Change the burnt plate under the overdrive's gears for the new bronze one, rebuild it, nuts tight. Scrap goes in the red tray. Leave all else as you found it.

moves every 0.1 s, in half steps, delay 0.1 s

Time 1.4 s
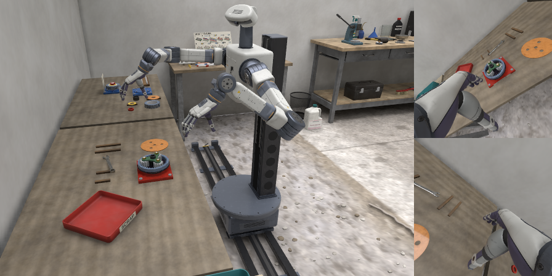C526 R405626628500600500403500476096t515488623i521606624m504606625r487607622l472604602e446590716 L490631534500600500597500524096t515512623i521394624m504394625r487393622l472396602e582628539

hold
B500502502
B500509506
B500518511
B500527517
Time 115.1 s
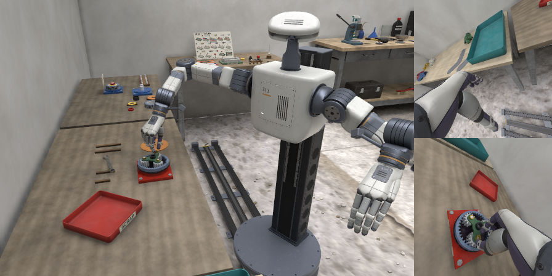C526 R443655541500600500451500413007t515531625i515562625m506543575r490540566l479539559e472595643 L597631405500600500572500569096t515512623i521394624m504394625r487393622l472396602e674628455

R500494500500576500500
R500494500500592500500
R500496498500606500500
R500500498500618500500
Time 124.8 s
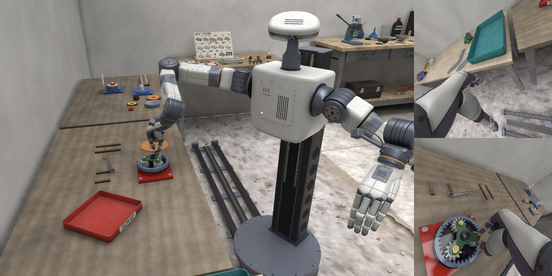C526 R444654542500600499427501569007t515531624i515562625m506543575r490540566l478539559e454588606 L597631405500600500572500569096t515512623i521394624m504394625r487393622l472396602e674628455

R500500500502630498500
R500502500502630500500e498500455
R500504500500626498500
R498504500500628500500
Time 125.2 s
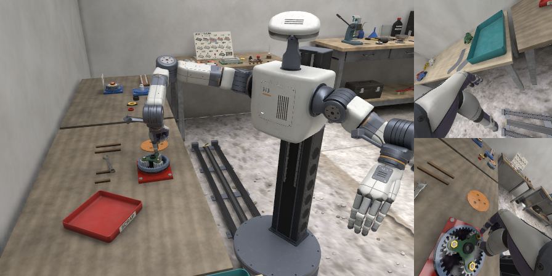C526 R444655542499600500507500600007t515531624i515562625m506543575r490540566l478539559e453582592 L597631404500600500572500569096t515512623i521394624m504394625r487393622l472396602e674628455

R500504500500628500500
R500508500500626500500e499518530
R500510500498614500500e501510541
R498512502498590500500
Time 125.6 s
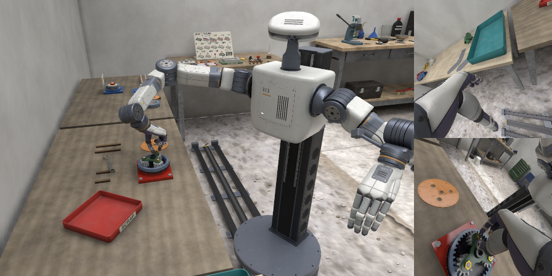C526 R444656541500600500581500559007t515531624i515562625m506543575r490540566l478539559e453586594 L597631404500600500572500569096t515512623i521394624m504394625r487393622l472396602e674628455

R500510502500558500500
R500506500500528500500
hold
hold
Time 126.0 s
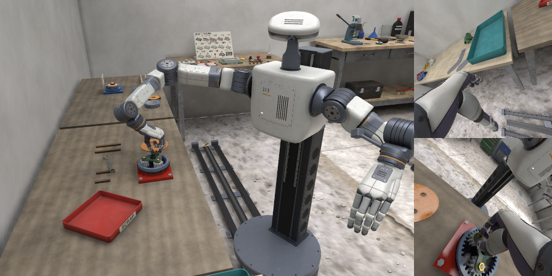C526 R444657541500600500596500527007t515531624i515562625m506543575r490540566l478539559e453588600 L597631405500600500572500569096t515512623i521394624m504394625r487393622l472396602e674628455

hold
Rt500505500i500495500
hold
Ri501495500
Rt500501500
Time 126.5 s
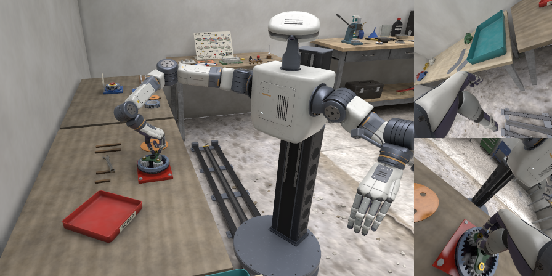C526 R444657541500600500596500527004t515533624i515560626m506543575r490540566l478539559e453588600 L597631405500600500572500569096t515512623i521394624m504394625r487393622l472396602e674628455

R500500500t501506498i501493497m500500498r500500499l501500499
Rt501510497i501489496m500500497r500500497l501501497
Rm500500497
Rt502510497i502489497m500500497r500500497l501500497
Rm500500497r500500497l501500498
Rm500500497l500500498
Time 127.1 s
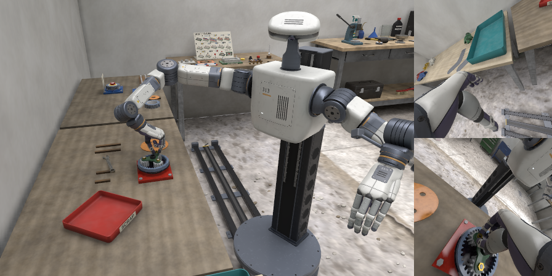C526 R444657541500600500596500527002t514535624i516559626m507543571r490540563l479540556e453588600 L597631404500600500572500569096t515512623i521394624m504394625r487393622l472396602e674628455

R500500502500496500500m500500497r500500497l500500498
R500500502500480500500
R500498502500458500500m500500497r500501497l500501498
R502498502500432500500
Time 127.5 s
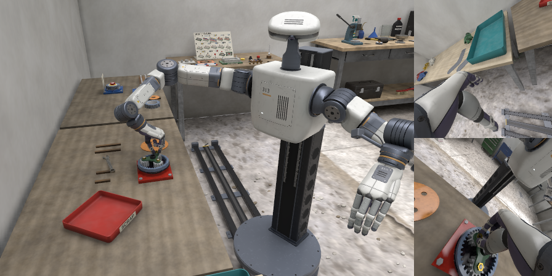C526 R444657541500600500595500532002t515535624i516559626m507544568r490540559l479540554e453588599 L597631404500600500572500569096t515512623i521394624m504394625r487393622l472396602e674628455

R502498502500412500500t501508498i501491497m500500497r500501498l500501498
R502498500500398500500t501506498i501493497m500500497r500501499l500501499
R500498500500396500500t499504499i500496499m500501499e501482472
R500500500500396500500m500500501r500501501l501500501
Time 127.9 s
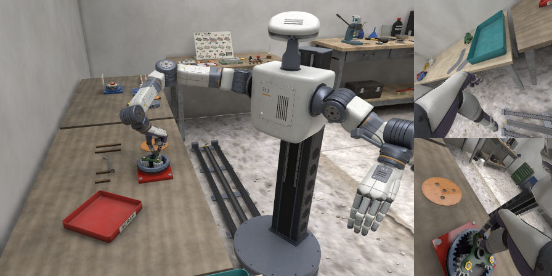C526 R444657542500600500564500577002t517534624i516558625m507544564r490541557l478541552e453587593 L597631404500600500572500569096t515512623i521394624m504394625r487393622l472396602e674628455

R500498502502396500500t497504499m500500503r500500502l501499502
R500500502502396500500i501493498
R500500500500396500500t497507498i501492497m500500501e503482517
R500500500500396500500t498508497i501492497m500500499r500501499
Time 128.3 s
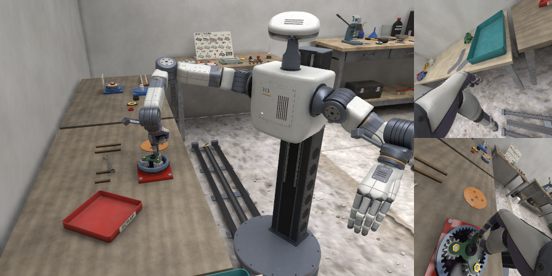C526 R444657542500600500498500600003t516534625i516559626m507544566r490542559l479540553e453584592 L597631404500600500572500569096t515512623i521394624m504394625r487393622l472396602e674628455

R500498500500396500500t500508497i502491497m500501498l500501499
R498500500500396500500t499505498i501494498
R498500500498396500500t498504499i501495499m499500500e513490567
R500500500498396500500t496504499i501494498m500499502r500499501l500499501
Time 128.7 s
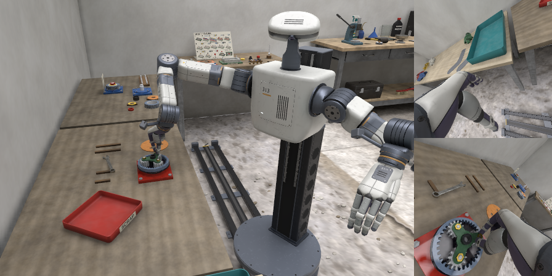C526 R443657542500600500433500574003t518534624i516559626m507545565r490542558l478541553e454581600 L597631404500600500572500569096t515512623i521394624m504394625r487393622l472396602e674628455

R502498500500396500500t496506499i501494498e520524599
R502500500500396500500t496507498i501493498m500500501e526548610
R500500502500396500500t499507498i501491497m500501498r499501499l500501499
R498500502498396500500t500507498i502489497r499501498
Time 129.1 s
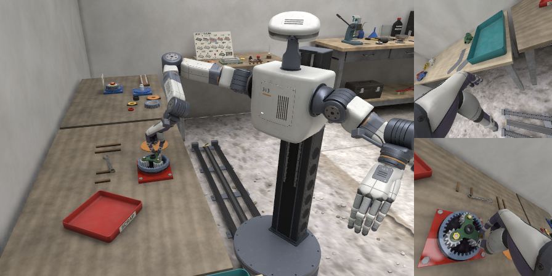C526 R444657541501600500401500512001t515535624i516559626m507544567r490541559l478540553e458585617 L597631404500600500572500569096t515512623i521394624m504394625r487393622l472396602e674628455

R500500500498398500500t499508497i502488496m500500497l500501498
R500500502498400500500t497508497m500500498r500501498
R497500504498406500500t497508497i501491497
R495500505498420500500
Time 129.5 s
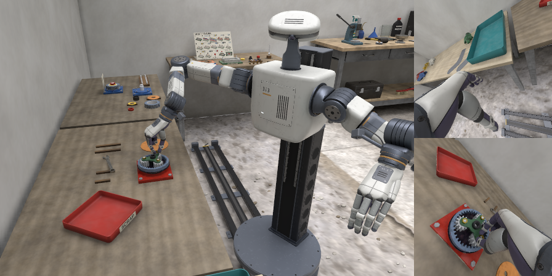C526 R444657541500600501417501444000t517536624i516557625m507545564r490543557l478541552e467591636 L597631404500600500572500569096t515512623i521394624m504394625r487393622l472396602e674628456

R495502505498436500500
R495502505498462500500
Rt495506498
R493500505500498498500
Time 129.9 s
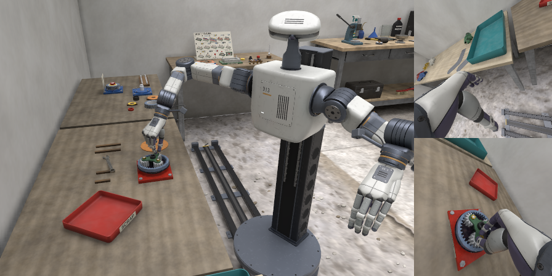C526 R444657541499600500450500413000t518537623i516557625m507545563r490543556l478541551e471594643 L597631404500600500572500569096t515512623i521394624m504394625r487393622l472396602e674628456

hold
R493498505t495503499i501494498
R495500503t501502500m500500501r500499501l501500501
R495496503t502503499i501496498
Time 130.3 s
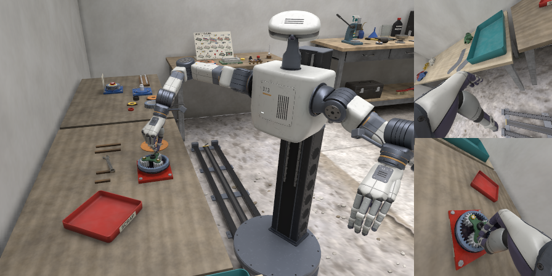C526 R444656541499600500452499413000t514540622i517553624m507545563r490543556l478541551e471594643 L597631404500600500572500569096t515512623i521394624m504394625r487393622l472396602e674628456

R498492502t502504499i501495498l501500500
Rt501501500i500498499r500501499
Ri500498500r500501499
R500500500t500496502i499505502m499499510r500498509l500498508
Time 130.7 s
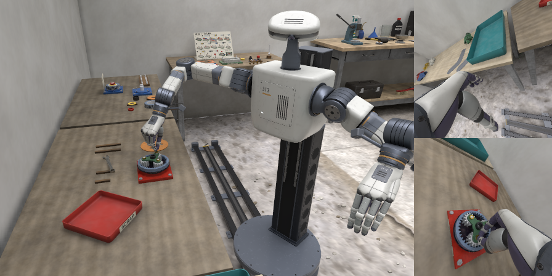C526 R443654542500600500451500413000t515540622i517552624m507545564r490542557l479541552e472594643 L597631405500600500572500569096t515512623i521394624m504394625r487393622l472396602e674628456

Rt500501500i500500501m499499509r500497508l500498507
Rt500499501i500501501m500499508r500498507l500498506
Rt500499501i500501501m500500502r500500502l500500502
Rt500492501i499509500m500500501r500500502
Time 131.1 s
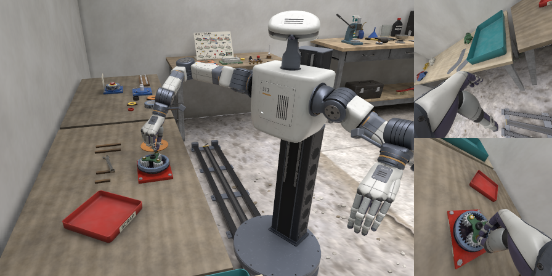C526 R443654542500600500451500413000t515539623i517554625m506543573r490540565l478539558e472594643 L597631405500600500572500569096t515512623i521394624m504394625r487393622l472396602e674628456

Rr500500501
Rl501500500
hold
Rt500499500
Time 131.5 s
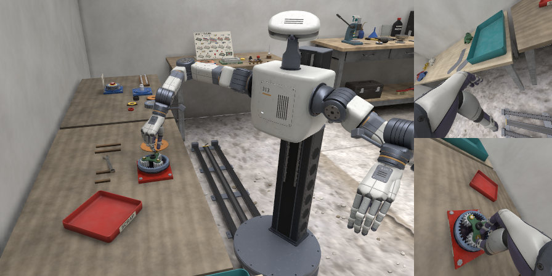C526 R443654542500600500451500413006t515532624i516562625m506544574r490540566l478539559e472594643 L597631405500600500572500569096t515512623i521394624m504394625r487393622l472396602e674628456

hold
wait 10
R500496500500524500500
R500494502500550500500
R500494500500576500500
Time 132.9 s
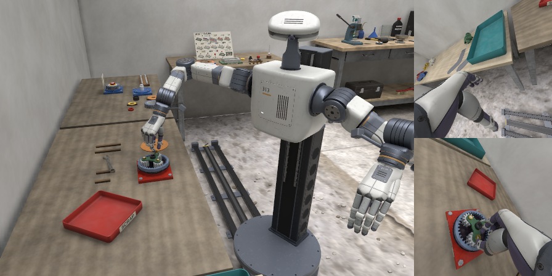C526 R444654542500600500442500418007t515531624i516563625m506544574r490540566l479539559e471594643 L597631405500600500572500569096t515512623i521394624m504394625r487393622l472396602e674628456

R500494500500592500500
R500496498500606500500
R500500498502618500500
R500502498502626500500
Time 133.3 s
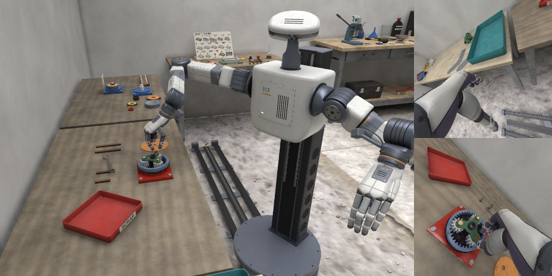C526 R444653542501600499405501469007t515531624i516563625m506544574r490540566l479539559e466591635 L597631405500600500572500569096t515512623i521394624m504394625r487393622l472396602e674628456

R500504498502628502500e447470369
R500504500502628500500
R500502500502628500500e473482388
R502504500502628498500e484476394
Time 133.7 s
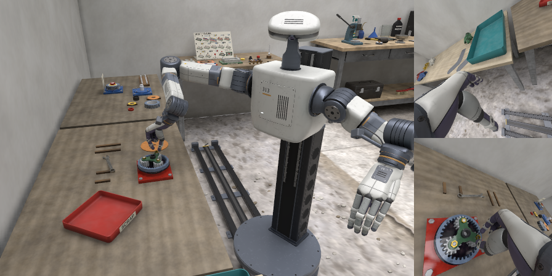C526 R444654542500600499415501552007t515531624i516563625m506544574r490540566l479539559e456586611 L597631404500600500572500569096t515512623i521394624m504394625r487393622l472396602e674628455

R502504500502628498500e493462412
R500502498502628498500e497472433
R500502498502628498500e500482451
R500502500500626498500
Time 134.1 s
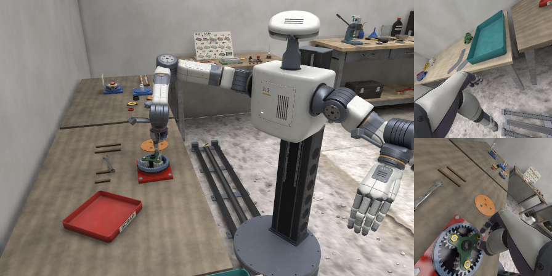C526 R444655541500600500485500599007t515531624i516563625m506544574r490540566l479539559e453581594 L597631404500600500572500569096t515512623i521394624m504394625r487393622l472396602e674628456

R498502500500628500500
R500506500500628500500e497520516
R500510500500628500500
R500510500500614500500
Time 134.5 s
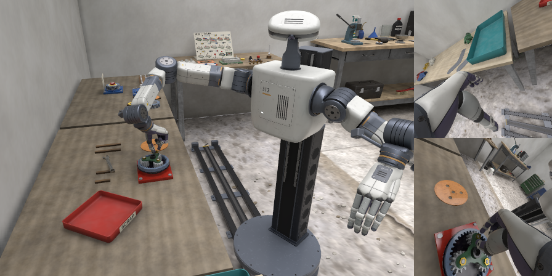C526 R444655541500600500567500575007t515531624i516563625m506544574r490540566l479539559e453583591 L597631404500600500572500569096t515512623i521394624m504394625r487393622l472396602e674628456

R500512502500590500500
R500508500500558500500
R500504500498526500500
hold
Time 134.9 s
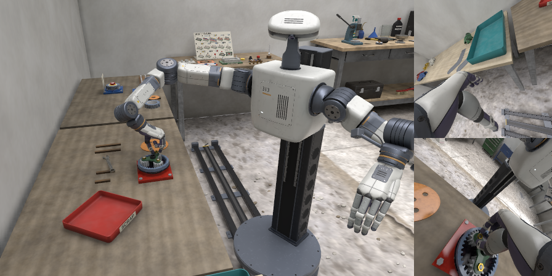C526 R444657541500600501596500528007t515531624i516563625m506544574r490540566l479539559e453586599 L597631405500600500572500569096t515512623i521394624m504394625r487393622l472396602e674628456

R500500500500500500500
hold
hold
Rt500505500i500496500
R500502500
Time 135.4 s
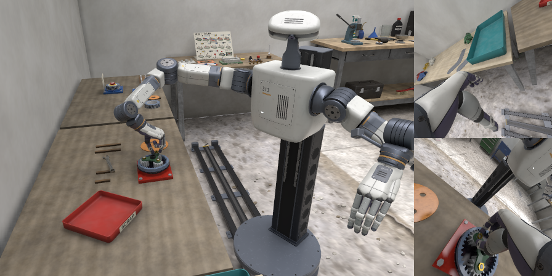C526 R444657541500600500596500527007t515531624i516562625m506544574r490540566l479539559e453587600 L597631405500600500572500569096t515512623i521394624m504394625r487393622l472396602e674628456

Rt500505500i500496500
Rt500503499i500499499
Rt501507498i501495498m500500499r500500498l500500499
Rt501511496i501491497m500500497r500500497l500500497
Rr500500497
Rm500500497r500500497l501500497
